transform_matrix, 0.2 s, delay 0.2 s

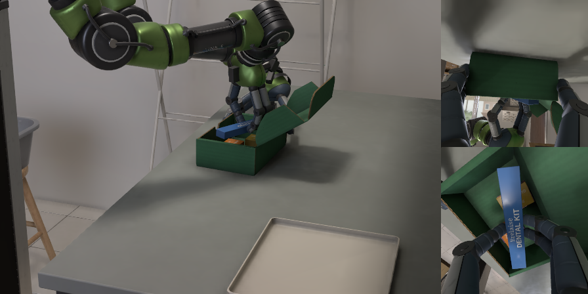R 449 188 76, 4 6 -100, 83 -56 0, 21, tips 0 -19 145, 12 19 146, -12 19 146. L 457 289 40, -9 -83 -56, 99 -11 0, 126, tips 0 74 145, 12 -71 147, -12 -76 145. Base. Camera 721 -1247 558, -21 91 -35, 97 23 2
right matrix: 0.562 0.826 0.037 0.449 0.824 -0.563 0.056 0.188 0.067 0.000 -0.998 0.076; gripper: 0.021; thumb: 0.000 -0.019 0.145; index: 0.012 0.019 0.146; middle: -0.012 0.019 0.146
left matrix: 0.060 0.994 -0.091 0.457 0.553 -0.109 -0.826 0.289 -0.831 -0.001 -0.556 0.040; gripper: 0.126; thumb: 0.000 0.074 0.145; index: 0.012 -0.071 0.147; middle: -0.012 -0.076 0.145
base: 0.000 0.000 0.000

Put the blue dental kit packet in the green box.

right matrix: 0.562 0.826 0.039 0.450 0.824 -0.563 0.057 0.188 0.069 0.000 -0.998 0.050; gripper: 0.006; thumb: 0.000 -0.008 0.141; index: 0.012 0.010 0.143; middle: -0.012 0.011 0.143
left matrix: 0.062 0.994 -0.091 0.457 0.553 -0.110 -0.826 0.288 -0.831 0.001 -0.557 0.040; gripper: 0.116; thumb: 0.000 0.062 0.148; index: 0.012 -0.059 0.150; middle: -0.012 -0.071 0.147
